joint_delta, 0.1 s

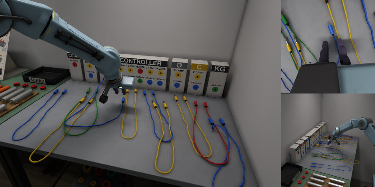R joints 41 53 9 74 15 37 -69, 664 -364 891, 51 4 -86, 8 -100 0, 21. Torso joints 493. Base. Camera 37 -613 1238, 86 21 -47, 24 -97 1

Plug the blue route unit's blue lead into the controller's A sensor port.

R511529520459471542446499
